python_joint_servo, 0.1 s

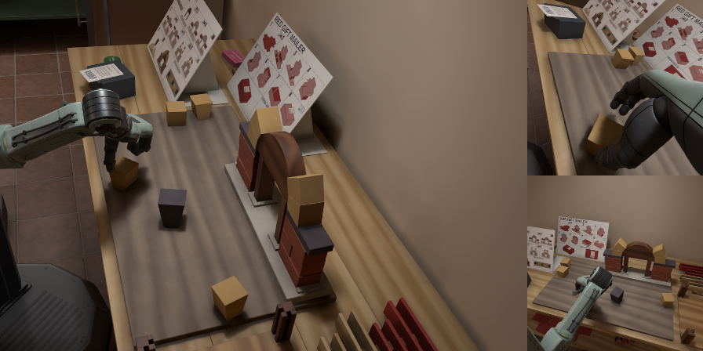R joints -20 -8 131 41 -111 -47, 293 222 106, -18 0 -98, 2 100 0, 72, tips 20 10 149, 31 102 150, 8 102 150, -13 49 80. Torso joints 672. Base. Camera 941 -586 926, -25 73 -64, 90 41 12
arm.servo_j([-0.349, -0.145, 2.283, 0.709, -1.929, -0.812])
arm.gripper.move(0.072)
arm.move_thumb(0.020, 0.010, 0.149)
arm.move_index(0.031, 0.102, 0.150)
arm.move_middle(0.008, 0.102, 0.150)
arm.move_ring(-0.013, 0.049, 0.080)
torso.move(0.672)
base.move(0.000, 0.000, 0.000)

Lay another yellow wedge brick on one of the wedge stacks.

arm.servo_j([-0.350, -0.175, 2.224, 0.688, -1.859, -0.873])
arm.gripper.move(0.071)
arm.move_thumb(0.020, 0.011, 0.149)
arm.move_index(0.031, 0.101, 0.150)
arm.move_middle(0.008, 0.100, 0.150)
